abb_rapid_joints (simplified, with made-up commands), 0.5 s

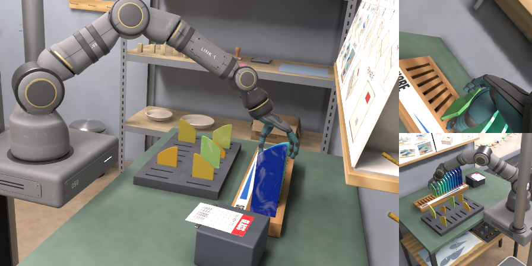R joints -43 45 -21 78 0 23 24, 592 263 90, 2 0 -100, 99 15 2, 68, tips 13 0 104, 18 77 106, 3 83 106. Torso joints 582. Base. Camera 652 -805 498, -23 91 -34, 96 27 8
MoveAbsJ [-42.8,45.2,-20.8,78.1,-0.3,23.2,24.0], v10, fine, tool0;
g_MoveTo 67.6;
Set_thumb [12.7,0.0,104.4];
Set_index [17.8,76.9,105.7];
Set_middle [3.1,83.4,105.8];
Set_torso [582.5];
Set_base [0.0,0.0,0.0];

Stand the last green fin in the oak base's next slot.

MoveAbsJ [-35.3,43.9,-12.2,73.0,0.8,26.6,11.8], v80, fine, tool0;
g_MoveTo 74.0;
Set_thumb [12.7,-4.3,104.5];
Set_index [17.8,82.4,105.8];
Set_middle [3.1,83.4,104.8];
Set_base [0.1,0.0,0.0];
